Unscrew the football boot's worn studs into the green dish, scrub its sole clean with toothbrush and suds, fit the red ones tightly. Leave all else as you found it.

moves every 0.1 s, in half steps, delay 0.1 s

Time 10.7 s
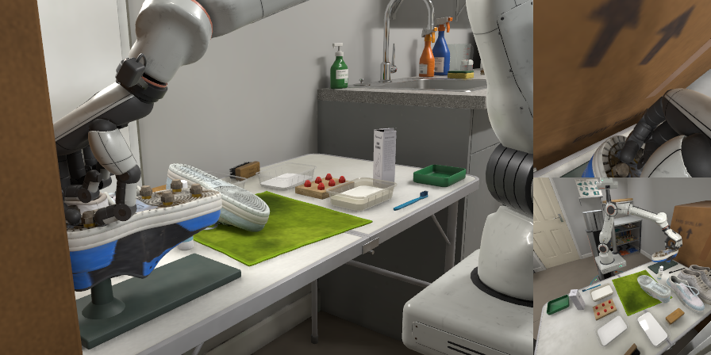C514 R441554413499600500402499518009t524545655i525587656m509562605r486557594l469555585e573466435

R503486499501500505500
R502490501i500500499
hold
Ri500499498
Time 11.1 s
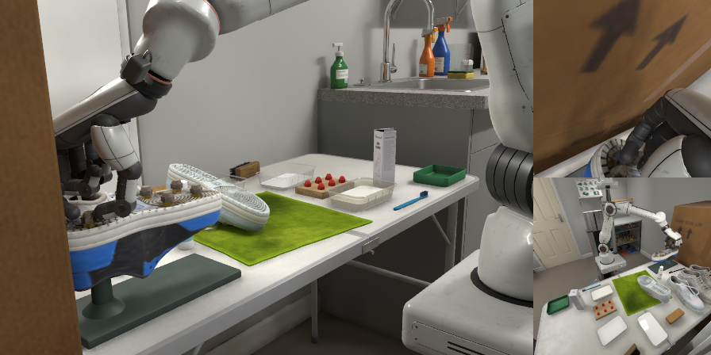C514 R441552413496600501402496518008t525546655i525589657m509562605r486557594l469555585e575465435

hold
Rt500502500i501496499
Rt500504500i501495500
Rt500504500
Rt500503500i500495500
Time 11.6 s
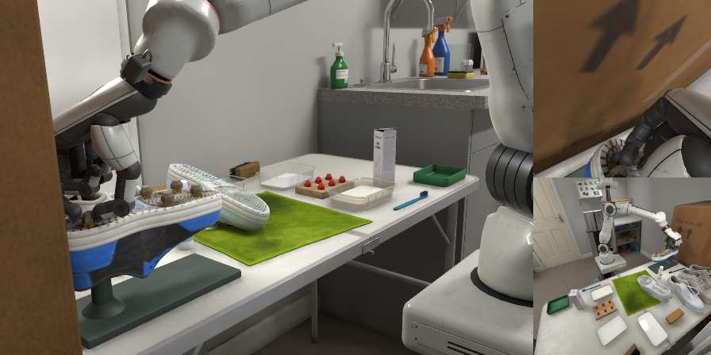C514 R441552413496600501402496518004t525548655i526584657m509562605r486557594l469555585e575465435

Rt500498500i500495500
R502498501i500495500
Rt500504498i500497498r500500499l501500499
Rm500500498r500500498l501500498
Rt500505499i501496498m500500497r500501497l501500497
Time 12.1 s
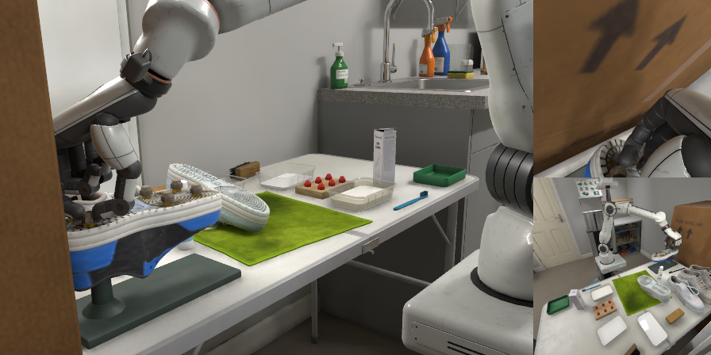C514 R441552413496600501402496518001t525549654i526581656m509562605r486557593l470555584e575465435

Rt500505499m500500497r500501497
Ri501495498m500500497l500501498
Rt501506498i501494497r500500498
Rt501507497i501493497m500500498l500501499
hold
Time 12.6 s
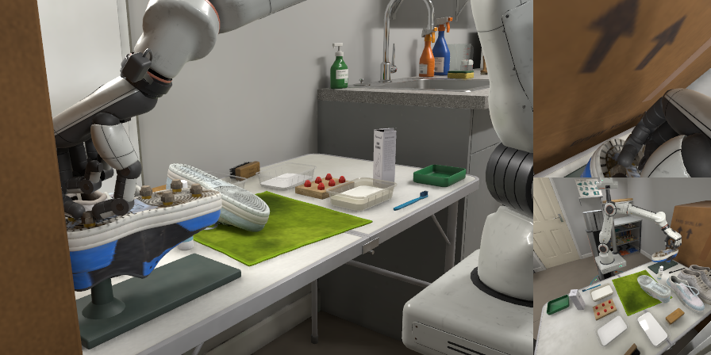C514 R441551413496600501402496518001t525549655i526581657m509562600r486557589l470557581e575465435

hold
Rt501509497i502492496m500500499r500501498l501500499
R503500499500496500500
R503500499500484500500t501510496i502491495m500500498l500500499
R500500500500472500500
R500500500500466500500t500511495i501489494l500500499
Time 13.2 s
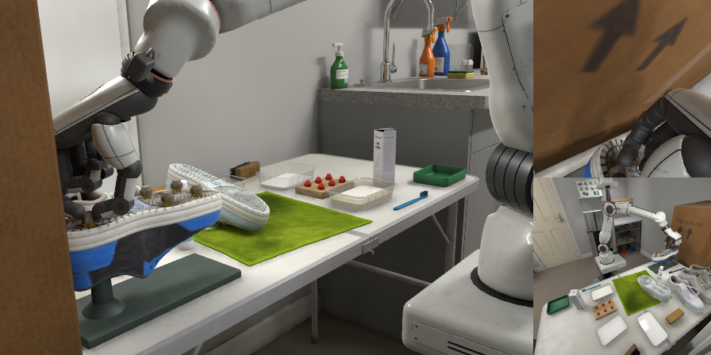C514 R441551413496600501401496513001t525549655i527581657m509562599r486558588l470557580e576465435

R501500498498462499500
R501500498498460499500t500512494i502488494m500500499r500500499l501500499
R501500498497462501500
R501500498499462502500t500514493i503487493m500500499r499501498l500500499
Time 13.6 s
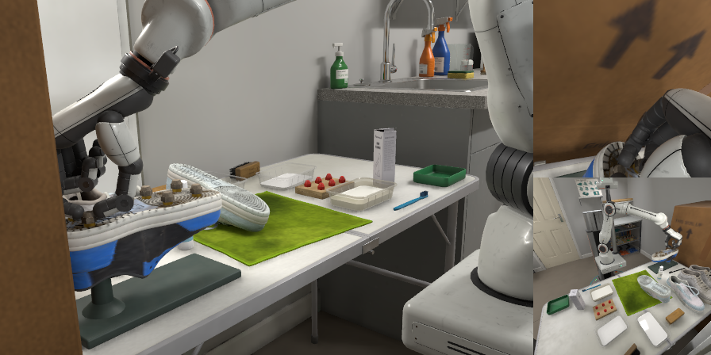C514 R441551413497600500401497485001t526549655i526581657m509562598r486558587l470557579e575465437

R501500498499460502500
R501500498497458501500
R501500498498458499500t501515492i502486492m500501499l501500499
R501500498498454499500
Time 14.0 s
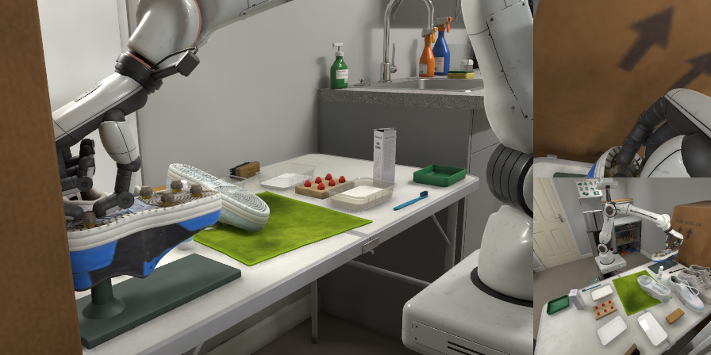C514 R441551413497600499411497454001t525549655i527581657m509562597r485559585l469557578e570467440

R501498498497448501500t502516492i502484492m500500498r500500499
R502498497497442501500
R502498497498436499500t502518491i502483491m500500499l500501499
R502500497498438499500
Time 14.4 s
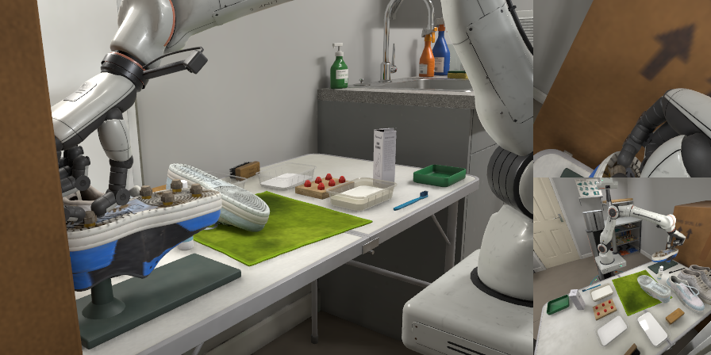C514 R441551412497600498433497426001t524549655i526581657m509562595r486559585l470557577e563470441

R501500498498446499500
R501500498498468499500t503520490i504482490m500500499r500501499l501500499
R501500498499488497500
R503500499t502521489i503481489r500501499
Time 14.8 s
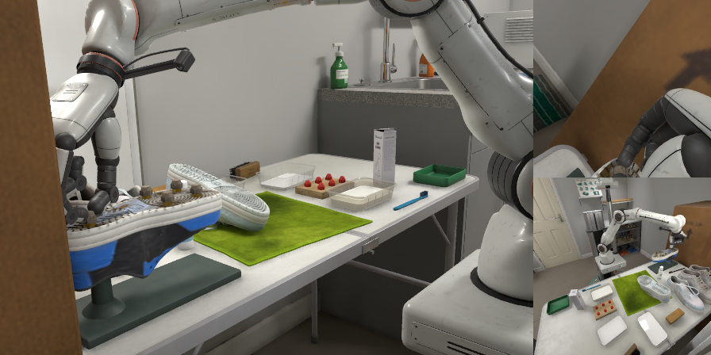C514 R440552412498600497465497406001t525549655i527581657m509563594r486559584l469558576e551477443

hold
Rt503521488i498481488m500501499r500500499l500501499
R502500501496502502500t505521488m500501498r500501498l500501498
R502500501491502504500t505518490i501483490m500501497r500501497l500501498
